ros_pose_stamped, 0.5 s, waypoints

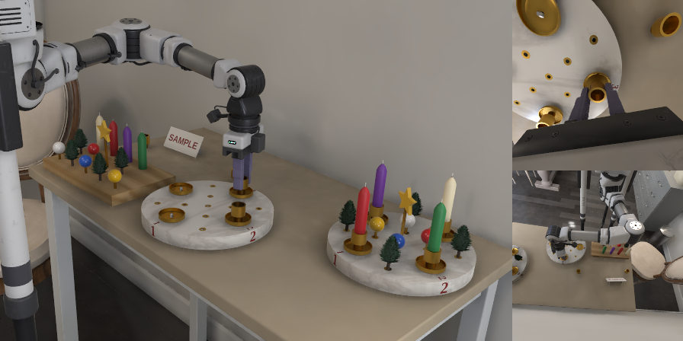R 580 -310 64, 0 -1 -100, 98 21 0, 28. Base. Camera -397 -1040 575, 76 54 -37, 59 -80 5
pose: {position: {x: 0.5798, y: -0.3100, z: 0.0639}, orientation: {x: 0.627, y: 0.779, z: -0.004, w: 0.003}}
gripper: {position: 0.0283}
base: {forward: 0.0000, left: 0.0000, turn_left: 0.000}

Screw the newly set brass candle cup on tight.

pose: {position: {x: 0.5797, y: -0.3100, z: 0.0649}, orientation: {x: 0.630, y: 0.777, z: -0.004, w: 0.004}}
gripper: {position: 0.0433}
base: {forward: -0.0001, left: -0.0001, turn_left: 0.000}
